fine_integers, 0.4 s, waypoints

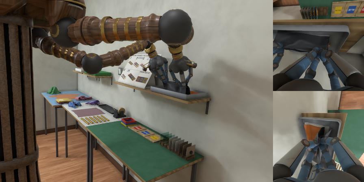R 753 -383 491, 52 3 -85, -54 79 -30, 1, tips 0 -8 179, 17 3 179, 3 13 180, -11 0 179. L 772 -212 493, 48 -22 -85, -48 75 -46, 0, tips 0 8 182, 11 0 184, -6 -9 183, -17 0 173. Base. Camera -210 -1042 627, 65 74 -17, 76 -65 5
75265,-38284,49136,-8639,24580,-1967,123,0,-784,17872,1671,279,17880,256,1298,18046,-1073,-15,17933,77225,-21248,49272,-8449,25458,-5200,0,0,803,18169,1080,-5,18401,-576,-922,18310,-1735,-13,17343,0,0,0

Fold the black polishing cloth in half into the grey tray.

77047,-38503,47852,-8564,24568,-1954,0,0,1682,16191,-1780,-21,15442,39,-2519,15178,2422,37,15239,79032,-21434,47974,-8442,25468,-5208,0,0,-890,17230,-1662,44,16986,11,1731,16899,-1360,11,17242,7,9,1
